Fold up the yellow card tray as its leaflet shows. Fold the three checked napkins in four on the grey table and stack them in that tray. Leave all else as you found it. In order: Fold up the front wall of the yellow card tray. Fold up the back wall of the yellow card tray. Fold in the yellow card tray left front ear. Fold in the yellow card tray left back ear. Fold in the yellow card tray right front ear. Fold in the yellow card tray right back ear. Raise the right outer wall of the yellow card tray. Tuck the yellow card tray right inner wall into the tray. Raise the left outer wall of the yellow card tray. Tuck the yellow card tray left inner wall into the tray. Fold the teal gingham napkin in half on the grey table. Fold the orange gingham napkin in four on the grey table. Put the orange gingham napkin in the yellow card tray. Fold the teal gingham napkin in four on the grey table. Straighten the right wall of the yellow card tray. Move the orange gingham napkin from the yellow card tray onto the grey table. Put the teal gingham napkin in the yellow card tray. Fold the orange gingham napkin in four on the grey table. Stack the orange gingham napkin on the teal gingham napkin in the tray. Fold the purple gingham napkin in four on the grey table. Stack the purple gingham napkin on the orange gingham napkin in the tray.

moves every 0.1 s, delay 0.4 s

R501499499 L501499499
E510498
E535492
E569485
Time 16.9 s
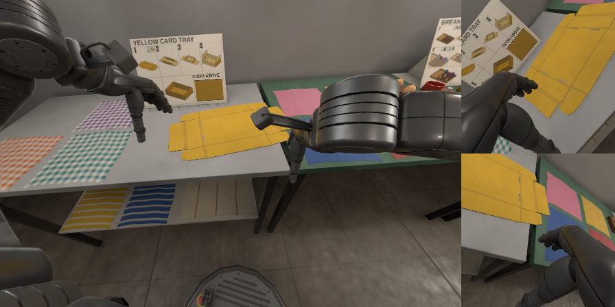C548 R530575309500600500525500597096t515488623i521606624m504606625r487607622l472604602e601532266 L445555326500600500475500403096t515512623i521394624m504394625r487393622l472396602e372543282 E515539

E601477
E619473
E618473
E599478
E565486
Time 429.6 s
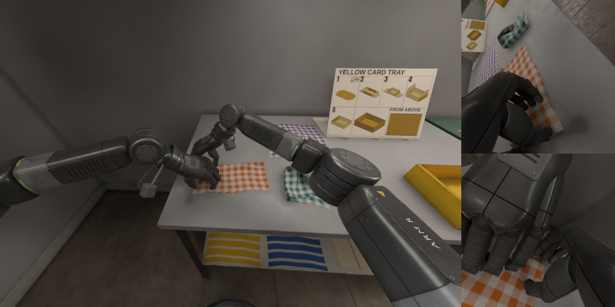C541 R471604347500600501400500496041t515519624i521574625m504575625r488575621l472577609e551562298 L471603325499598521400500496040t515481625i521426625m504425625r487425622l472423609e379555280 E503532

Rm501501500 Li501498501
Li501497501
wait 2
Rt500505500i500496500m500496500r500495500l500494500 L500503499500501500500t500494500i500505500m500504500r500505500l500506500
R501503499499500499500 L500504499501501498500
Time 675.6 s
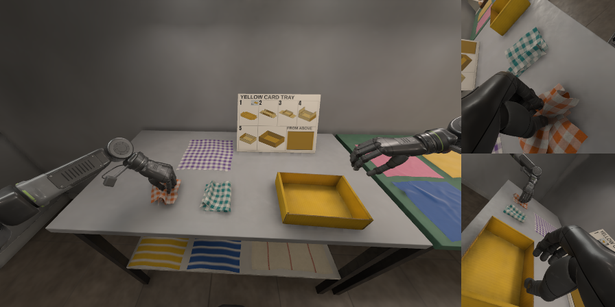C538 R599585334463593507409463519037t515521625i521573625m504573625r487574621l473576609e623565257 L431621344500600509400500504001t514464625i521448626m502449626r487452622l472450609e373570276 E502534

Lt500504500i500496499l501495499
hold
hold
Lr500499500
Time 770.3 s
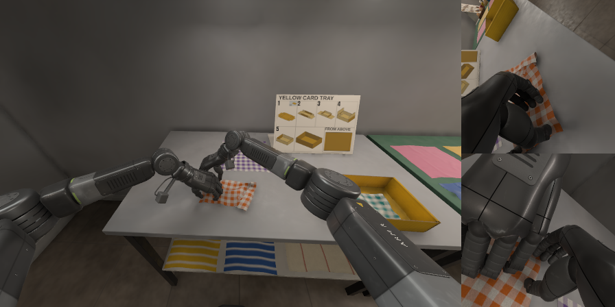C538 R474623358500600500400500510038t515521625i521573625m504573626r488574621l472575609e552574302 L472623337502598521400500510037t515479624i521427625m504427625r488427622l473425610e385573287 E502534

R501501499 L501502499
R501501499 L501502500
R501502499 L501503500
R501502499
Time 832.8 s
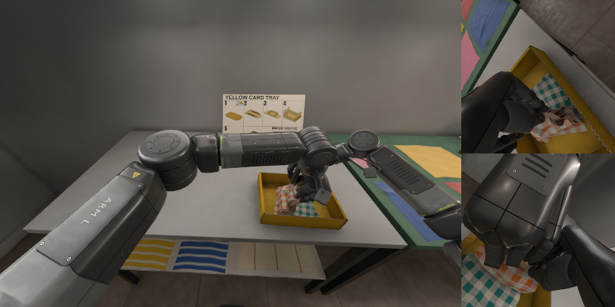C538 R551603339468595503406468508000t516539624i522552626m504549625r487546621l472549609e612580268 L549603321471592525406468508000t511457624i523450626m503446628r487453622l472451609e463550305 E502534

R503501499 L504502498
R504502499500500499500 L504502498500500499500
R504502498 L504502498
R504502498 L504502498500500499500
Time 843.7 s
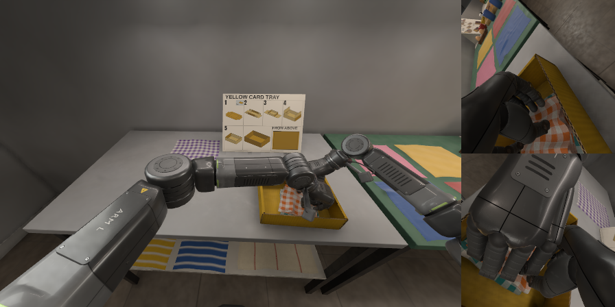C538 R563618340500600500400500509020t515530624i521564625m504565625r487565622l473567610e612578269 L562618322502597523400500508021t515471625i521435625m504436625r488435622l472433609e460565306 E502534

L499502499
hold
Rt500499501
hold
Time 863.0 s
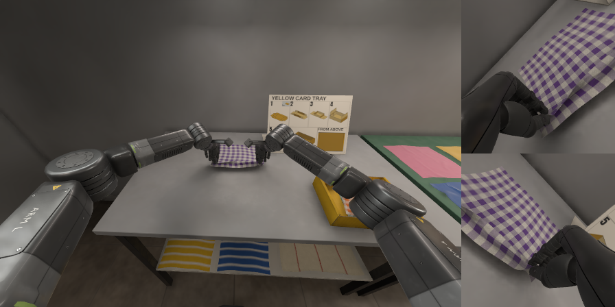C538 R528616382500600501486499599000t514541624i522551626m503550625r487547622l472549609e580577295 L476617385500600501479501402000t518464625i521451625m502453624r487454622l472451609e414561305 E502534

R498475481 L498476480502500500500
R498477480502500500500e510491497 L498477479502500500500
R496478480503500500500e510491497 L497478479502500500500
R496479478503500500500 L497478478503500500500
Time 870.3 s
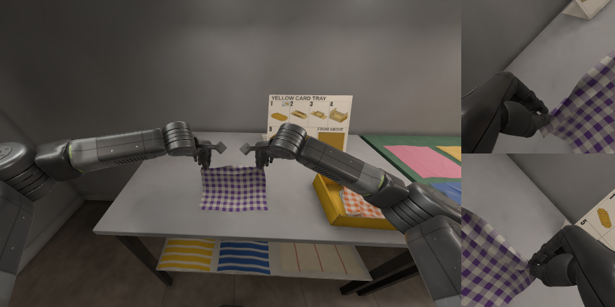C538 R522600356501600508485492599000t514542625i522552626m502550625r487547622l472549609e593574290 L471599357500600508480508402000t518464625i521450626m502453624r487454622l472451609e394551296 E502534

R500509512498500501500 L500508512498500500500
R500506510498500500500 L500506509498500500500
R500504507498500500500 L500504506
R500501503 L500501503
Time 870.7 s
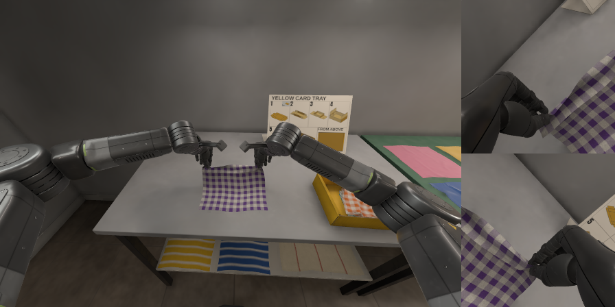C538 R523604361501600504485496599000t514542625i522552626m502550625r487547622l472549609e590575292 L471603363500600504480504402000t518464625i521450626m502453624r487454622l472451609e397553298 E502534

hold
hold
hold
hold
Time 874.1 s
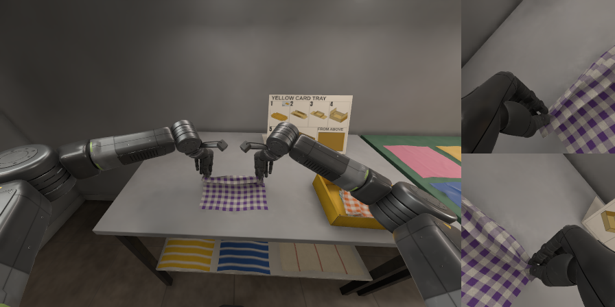C538 R523611352500598478485521597000t514542625i522552626m502550625r487547622l472549609e589575292 L471609355499598482480483404000t518464625i522450626m502453624r487454622l472451609e398554299 E502534

R500502495 L500501494497500500500
R500502495498500500500 L500501494497500500500
R500502495497500500500 L499502494497500500500
R500502495496500500500 L500502494497500500500
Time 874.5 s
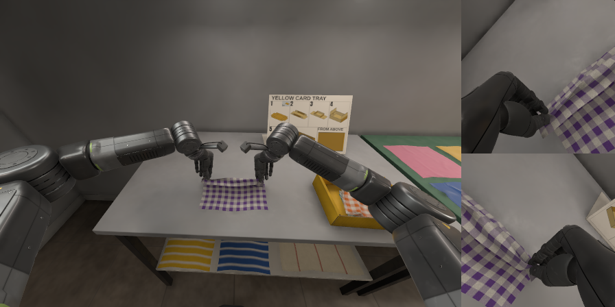C538 R523612350500597475485525596000t514542625i522552626m502550625r487547622l472549609e589576292 L471610353499598480480480404000t518464625i522450626m502453624r487454622l472451609e398554299 E502534

R500502495497500500500 L500503494497500500500
R500502495498500500500 L500502494497500500500
R500502495497500500500 L500502494496500500500
R500502495497500500500 L500502495496500500500
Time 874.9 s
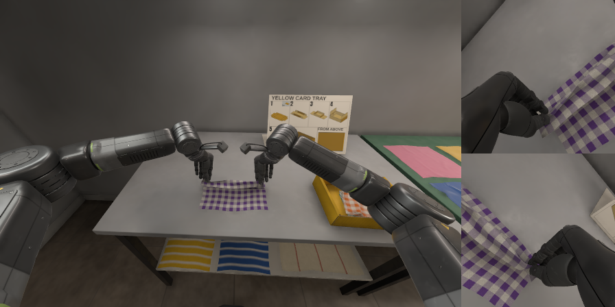C538 R523613348500596472485528595000t514542625i522552626m502550625r487547622l472549609e588576292 L471611351499597476480476405000t518464625i522450626m502453624r487454622l472451609e398554299 E502534

R500502496497500500500 L500503495496500500500
R500503496497500500500 L500503495497500500500
R500503496497500500500 L500503494497500500500
R500502496497500500500 L500503494497500500500
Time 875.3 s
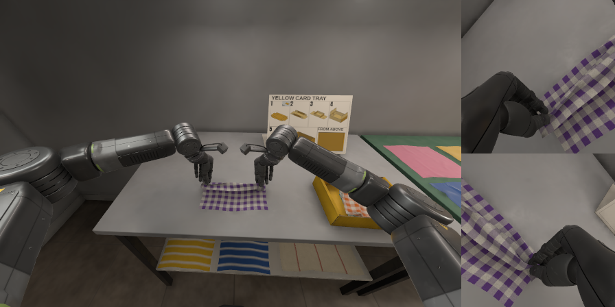C538 R523614346500594467485533593000t514542625i522552626m502550625r487547622l472549609e588577292 L471612348499596471480471406000t518464625i522450626m502453624r487454622l472451609e398555299 E502534

R500502496497500500500t506538479 L500503495496500500500
R500502496497500500500 L500503495496500500500
R500502496498500500500 L500503495496500501500
R500502496498500500500 L500503495496500501500
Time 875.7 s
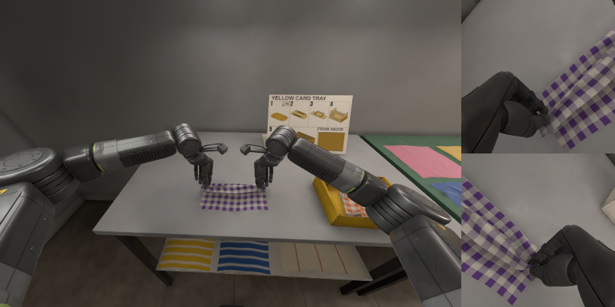C538 R523616345500593463485537592000t514543625i522552626m502550625r487547622l472549609e588577292 L471614346499594466480467408000t518464625i522450626m502453624r487454622l472451609e398556299 E502534

R500502496497500500500 L500503495496500500500
R501502496497500500500 L500504495496500500500e502499501
R500502496497500500500 L500504496496500500500
R500503497497500500500 L500503497497500500500
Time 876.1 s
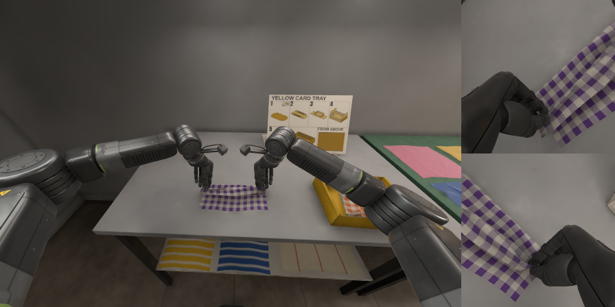C538 R523617343499591459485540590000t514543625i522552626m502550625r487547622l472549609e587578292 L471616344499592461480462410000t518464625i522450626m502453624r487454622l472451609e399557300 E502534

R500504499497500500500 L500504498497500500500
R501505500497500500500 L500505499497500500500
R500505500 L500506500497500500500
R500505500498501500500 L500506500
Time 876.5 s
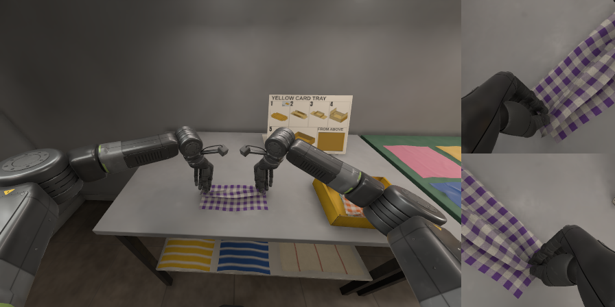C538 R523618342499590456485544589000t514543625i522552626m502550625r487547622l472549609e587578292 L471617343498590456480456412000t518464625i522450626m502453624r487454622l472451609e400557300 E502534

R500505501498500500500 L500505501498500500500
R500504501498500500500 L500503501
R500502500
hold
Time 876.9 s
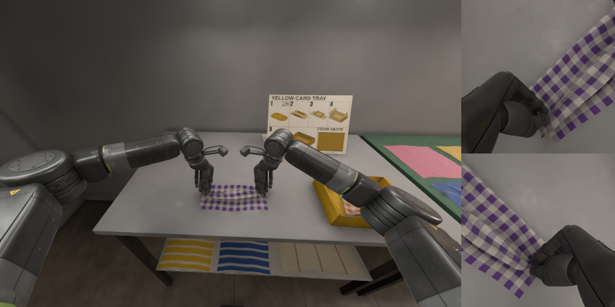C538 R523620342499588452485547587000t514543625i522552626m502550625r487547622l472549609e586579292 L471620342499588452480453414000t518464625i522450626m502453624r487454622l472451609e401558301 E502534

hold
R500498499502500500500 L500499499502500500500r500499500
R500498499504500500500t504527486i498484493m502496496r500505500l499505501 L500499499504500500500t501470486i498514493m502502498r499494500l499495501
R500498499507500500500t502502497i499502499m502510500r500513501l498512501 L500499499506500500500t498494496i499496499m501489500r500487501l498487501
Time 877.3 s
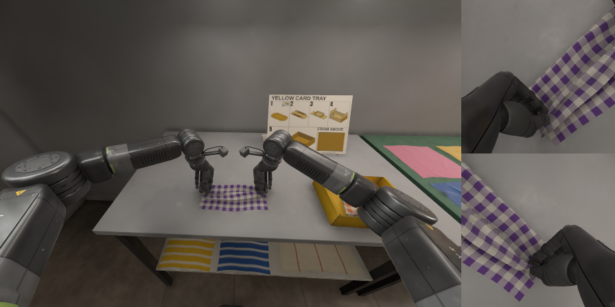C538 R522622342499587450485549586000t514543625i522552626m502550625r487547622l472549609e585580293 L471621343499587450480451415000t518464625i522450626m502453624r487454622l472451609e402559301 E502534

R500498499508500500500t500481500i498517499m501516500r499522501l499523500 L500499498508500500500t497513500i500481500m500478502r500478501l499480501
R500498498510500500500t500476500i495520499m501518500r500516500l500517500 L500499498510500500500t497518500i499481500m501478501r500483500l501481499
R500498499511500500500t501476501i497519499m501515500r501508499e511499494 L500499498511500500500t498519501i500481500r501491499
R500498498511500500500t500490500i499508500m501507500r501506499l501505499 L500499499511500500500t500508500i500492500r500494499l501493499
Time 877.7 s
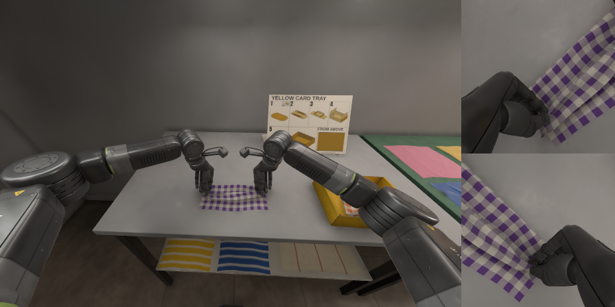C538 R522622343499588452485547587000t515543624i524552626m502551625r487548622l472550609e585580292 L471622343499588452480453414000t518463625i522450626m503453624r487452622l472450610e401559301 E502534

R500498499511500500500t500498500i500501500m500502500l501504499 L500499499511500500500t500501500i500498500m500499500
R500499498510500500500t500502500 L500499499510500500500
R500499499509501500500 L500500498509500499500
R500499499508501500500 L500500498507500499500
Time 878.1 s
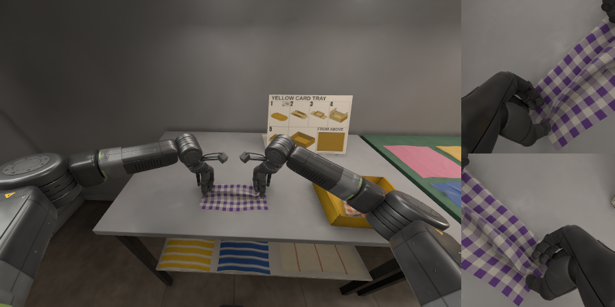C538 R522622343499593464485536592033t515523624i521571625m504570625r487568622l471571610e589580290 L471622343498593464480464409033t515477624i521430626m504429625r487432622l472428610e398559299 E502534

R499498499506500500500 L500499498506500500500
hold
L500499499
hold
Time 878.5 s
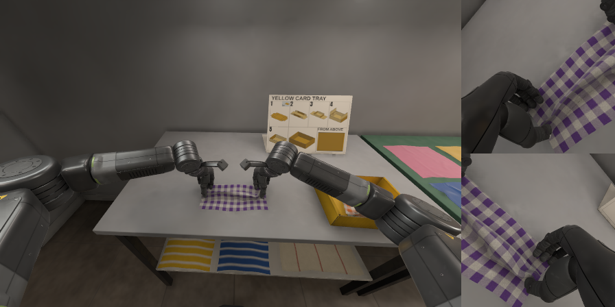C538 R523622343499597476485524596036t515521624i521572625m504572625r488572622l472575609e592581288 L471622344499597476480476405036t515479624i521428626m504428625r487428622l472425609e395559297 E502534

hold
hold
R500499499501500500500 L500499500501500500500
R500500500503500500500 L501499500502500500500
R500500502504500500500 L501500500504500500500
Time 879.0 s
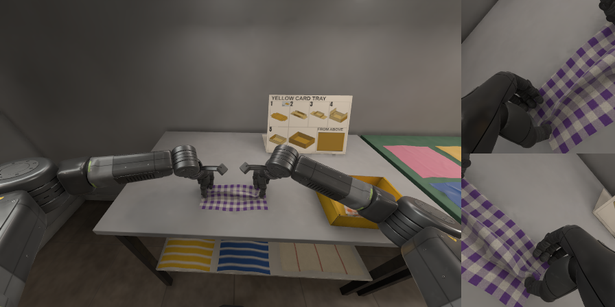C538 R522622344499598482486517597035t515522624i521572625m504572625r488572622l472575609e593582287 L471622344499598483480483404036t515478624i521428626m504428625r487428622l472425609e394560297 E502534

R499500503505500500500 L501500500505500499500
R499500503506500500500 L501500501506500499500e499499499
R499501503506500500500 L501500501506500500500
R499501502506500500500 L502501501506500500500
R499502500506500500500 L501502500506500500500
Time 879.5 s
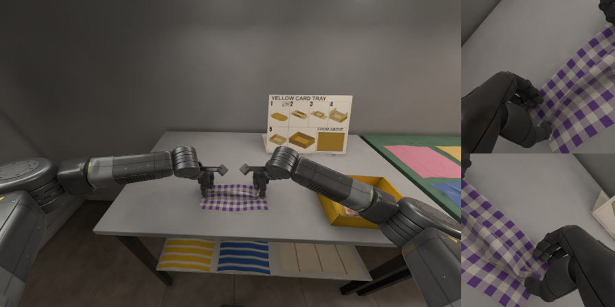C538 R522622344499599485486515598035t515522624i521572625m504572625r488572622l472575609e594582287 L471622344499599484480484403036t515478624i521428626m504428625r487428622l472425609e394560297 E502534

R499502499506500500500 L501502498506500500500
R499502498506500500500 L500502497506500500500
R499501497505500500500 L500502497505500500500
R500501498 L500501497
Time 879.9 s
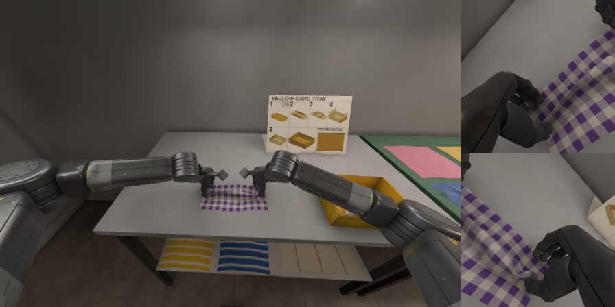C538 R522623346500600492486508599035t515522624i521572625m504572625r488572622l472575609e594583286 L472623345500600492480492402036t515478624i521428626m504428625r487428622l472425609e393560296 E502534

R500500499502500500500 L501500498502500500500
hold
hold
hold
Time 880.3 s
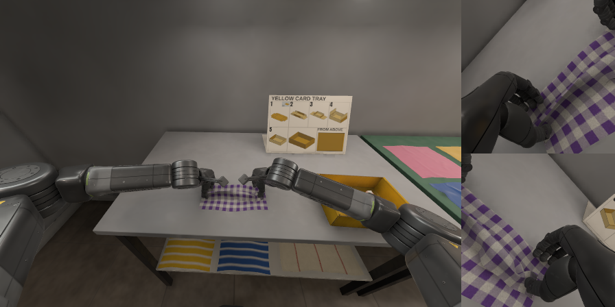C538 R521624346500600501486499599035t515522624i521572625m504572625r488572622l472575609e595585284 L472624345500600501480501402036t515478624i521428626m504428625r487428622l472425609e392562296 E502534

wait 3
R501500499 L500500499
L500501499
R500501499 L500502499
hold
L500501499
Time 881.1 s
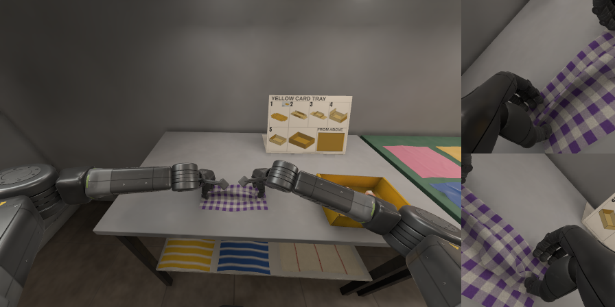C538 R521625346500600503486497599035t515522624i521572625m504572625r488572622l472575609e595585284 L472625345500600503480503402036t515478624i521428626m504428625r487428622l472425609e392563296 E502534

R500500499 L500501499
hold
hold
R500500500
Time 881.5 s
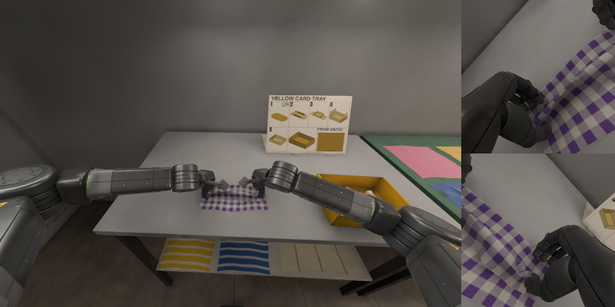C538 R521625346500600503486497599035t515522624i521572625m504572625r488572622l472575609e596586284 L472625345500600503480503402035t515478624i521428626m504428625r487428622l472425609e392563296 E502534

Lt501501500
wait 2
R500500499499500500500t500500501 L500501500499500500500
R500500499498500500500 L500501500498500500500
R500501500498500500500 L500502500498500500500
L499501499t502500500
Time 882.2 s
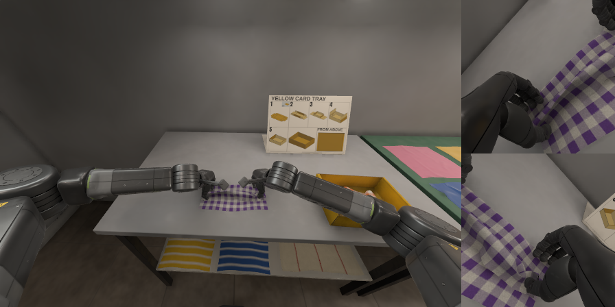C538 R521625346500600503486497599035t515522624i521572625m504572625r488572622l472575609e595586284 L472626345500600503480502402036t515478624i521428626m504428625r487428622l472425609e393563296 E502534

Rt500499500
R501500499 Lm500499500
L500501499
Rt500499500
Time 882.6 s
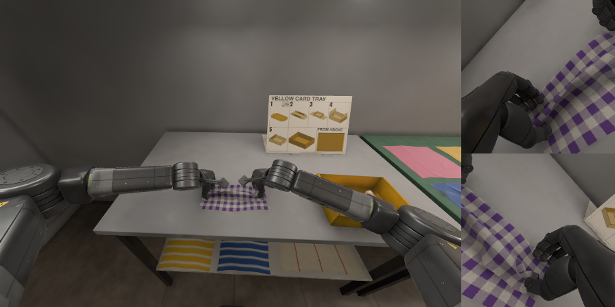C538 R521626346500600500486499599035t515522625i521572625m504572625r488572622l472575609e595586284 L472626346500600501480501402036t515479624i521429625m504429625r487428622l472425609e393563296 E502534

Lt500500501
Li501499500
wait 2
Lt499507499
Rt500498500 Lt496522499
Lt496521501
hold
Lt498511499
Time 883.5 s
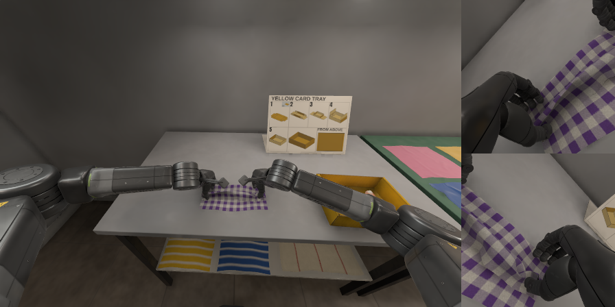C538 R521626346500600500486500599035t515522624i521572625m504572625r488572622l472575609e595586284 L472626345500600500480500402036t515478625i522428625m504428625r487428622l472425609e393563296 E502534

Lt498510498
hold
hold
hold
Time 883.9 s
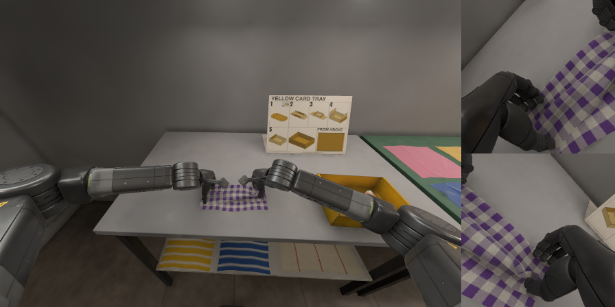C538 R521626346500600500486500599036t515521624i521572625m504572625r488572622l472575609e595586284 L472626345500600500480500402055t512498626i522428625m504428625r487428622l472425609e393563296 E502534

Rt499499500
hold
Rt498487500
Rt496479501
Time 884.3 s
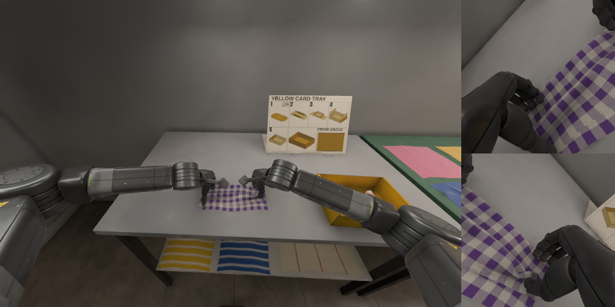C538 R521626346500600500486500599036t515521624i521572625m504572625r488572622l472575609e595586284 L472626345500600501480501402064t510507624i522428625m504428625r487428622l472425609e393563296 E502534

Rt495477500
Rt496480499
Rt497482496
Rt498485495
hold
Rt499495498
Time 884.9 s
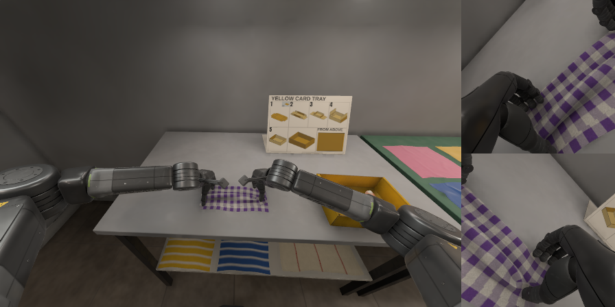C538 R522626346500600500486500599054t512504625i521572625m504572625r488572622l472575609e595586284 L472626345500600501480501402065t510508624i522428625m504428625r487428622l472425609e393563296 E502534

Rt500499500
hold
hold
R500496499500500499500 L499498499
